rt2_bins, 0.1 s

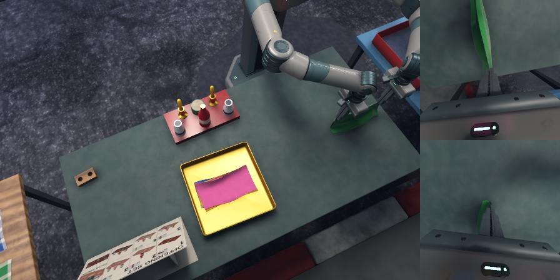R 721 -111 109, 0 0 -100, -100 8 0, 2. L 737 103 110, 1 1 -100, -100 8 -1, 2. Base. Camera 1049 -852 1274, -38 13 -92, 42 91 -4

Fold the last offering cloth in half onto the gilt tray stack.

0 122 128 123 128 128 128 249 122 129 123 128 128 128 249 128 128 128
